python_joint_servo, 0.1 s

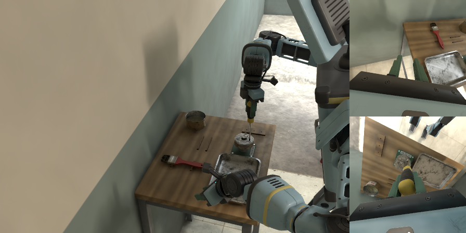R joints 105 26 -82 118 -85 97 -124, 355 -67 229, 0 0 -100, -59 81 0, 29. L joints 41 93 -40 128 -110 35 21, 438 367 179, 64 -30 -71, -42 -91 1, 31. Torso joints 495. Base. Camera 209 1133 1053, 30 -76 -57, -94 -33 -7
right.servo_j([1.826, 0.458, -1.430, 2.055, -1.480, 1.691, -2.171])
right.gripper.move(0.029)
left.servo_j([0.709, 1.616, -0.705, 2.226, -1.925, 0.610, 0.361])
left.gripper.move(0.031)
torso.move(0.495)
base.move(0.000, 0.000, 0.000)

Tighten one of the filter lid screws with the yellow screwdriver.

right.servo_j([1.828, 0.464, -1.439, 2.058, -1.482, 1.684, -1.869])
right.gripper.move(0.001)
